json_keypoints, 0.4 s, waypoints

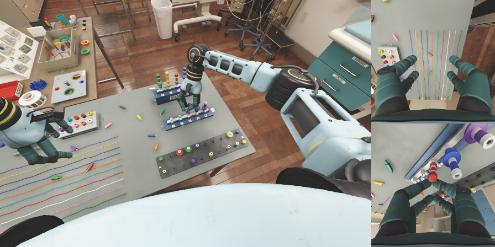R 481 -81 108, -35 25 -90, -58 -82 0, 0, tips 19 -10 129, 19 6 129, -19 7 130, -19 -7 130. L 314 304 253, 0 -1 -100, -98 -19 0, 61, tips 18 38 131, 19 -39 131, -19 -38 131, -19 38 131. Base. Head -10 60. Camera 119 -10 609, 49 -9 -87, -17 -99 0
{"right": {"points": [523.3, -111.4, 216.2, 486.6, -72.5, 108.3, 474.9, -89.0, 108.2], "thumb": [18.7, -9.9, 129.2], "index": [18.6, 6.5, 128.9], "middle": [-18.6, 7.3, 129.9], "ring": [-18.6, -6.9, 130.1]}, "left": {"points": [314.1, 304.7, 373.1, 274.4, 296.6, 253.2, 353.7, 311.5, 253.1], "thumb": [18.3, 38.3, 131.2], "index": [18.6, -38.5, 130.9], "middle": [-18.6, -38.3, 131.1], "ring": [-18.6, 38.2, 131.3]}, "base": [0.0, 0.0, 0.000], "head": [-0.173, 1.050]}

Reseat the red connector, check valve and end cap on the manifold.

{"right": {"points": [524.1, -116.6, 237.7, 498.7, -64.7, 130.1, 468.8, -99.1, 130.2], "thumb": [18.8, -21.2, 131.2], "index": [18.6, 20.7, 131.2], "middle": [-18.6, 20.8, 130.8], "ring": [-18.6, -21.4, 131.0]}, "left": {"points": [314.2, 304.7, 373.1, 274.5, 296.5, 253.2, 353.8, 311.5, 253.0], "thumb": [18.3, 38.2, 131.2], "index": [18.6, -38.2, 130.9], "middle": [-18.6, -38.8, 130.6], "ring": [-18.6, 38.2, 131.2]}, "base": [-0.2, -0.2, 0.000]}
